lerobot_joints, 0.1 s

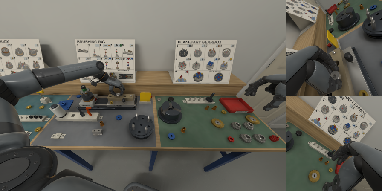R joints 83 117 -68 130 99 -58 28, 500 -340 1144, 0 0 -100, 99 17 0, 62, tips 17 7 124, 27 86 125, 6 86 125, -13 40 67. L joints 63 87 -67 97 124 -54 -49, 576 327 956, 0 0 -100, -47 88 0, 20, tips 18 -28 123, 25 -64 124, 6 -65 124, -13 -42 57. Torso joints 639. Base. Head 15 42. Camera 130 22 1401, 72 19 -67, 26 -97 0
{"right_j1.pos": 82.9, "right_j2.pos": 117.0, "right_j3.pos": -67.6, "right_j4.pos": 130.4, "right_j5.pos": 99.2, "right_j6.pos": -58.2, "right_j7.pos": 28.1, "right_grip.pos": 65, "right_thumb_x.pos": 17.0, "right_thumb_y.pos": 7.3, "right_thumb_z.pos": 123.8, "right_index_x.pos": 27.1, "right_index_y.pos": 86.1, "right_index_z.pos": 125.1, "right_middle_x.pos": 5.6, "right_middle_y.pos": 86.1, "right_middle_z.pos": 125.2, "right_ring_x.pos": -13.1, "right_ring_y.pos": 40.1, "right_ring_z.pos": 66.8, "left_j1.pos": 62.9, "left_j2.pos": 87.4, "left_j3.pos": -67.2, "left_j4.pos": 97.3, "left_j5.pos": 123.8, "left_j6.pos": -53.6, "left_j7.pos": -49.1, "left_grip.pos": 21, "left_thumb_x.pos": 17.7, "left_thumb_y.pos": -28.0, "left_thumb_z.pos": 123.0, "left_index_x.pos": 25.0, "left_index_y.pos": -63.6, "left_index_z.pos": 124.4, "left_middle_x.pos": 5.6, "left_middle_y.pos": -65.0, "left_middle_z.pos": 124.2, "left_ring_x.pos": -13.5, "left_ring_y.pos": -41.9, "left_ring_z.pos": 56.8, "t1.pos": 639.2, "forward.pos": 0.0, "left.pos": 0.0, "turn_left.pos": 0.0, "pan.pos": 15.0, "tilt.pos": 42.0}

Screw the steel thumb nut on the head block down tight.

{"right_j1.pos": 82.9, "right_j2.pos": 116.9, "right_j3.pos": -67.6, "right_j4.pos": 130.2, "right_j5.pos": 99.2, "right_j6.pos": -58.2, "right_j7.pos": 28.1, "right_grip.pos": 65, "right_thumb_x.pos": 16.9, "right_thumb_y.pos": 7.4, "right_thumb_z.pos": 123.8, "right_index_x.pos": 27.2, "right_index_y.pos": 86.5, "right_index_z.pos": 125.0, "right_middle_x.pos": 5.6, "right_middle_y.pos": 86.3, "right_middle_z.pos": 125.2, "right_ring_x.pos": -13.1, "right_ring_y.pos": 40.1, "right_ring_z.pos": 66.9, "left_j1.pos": 63.6, "left_j2.pos": 76.7, "left_j3.pos": -62.6, "left_j4.pos": 81.7, "left_j5.pos": 128.5, "left_j6.pos": -75.6, "left_j7.pos": -76.3, "left_grip.pos": 5, "left_thumb_x.pos": 18.3, "left_thumb_y.pos": -40.8, "left_thumb_z.pos": 119.4, "left_index_x.pos": 24.1, "left_index_y.pos": -56.4, "left_index_z.pos": 122.3, "left_middle_x.pos": 5.6, "left_middle_y.pos": -59.2, "left_middle_z.pos": 121.9, "left_ring_x.pos": -13.3, "left_ring_y.pos": -41.2, "left_ring_z.pos": 57.5, "t1.pos": 639.0, "forward.pos": 0.0, "left.pos": 0.0, "turn_left.pos": 0.0, "pan.pos": 15.0, "tilt.pos": 42.0}
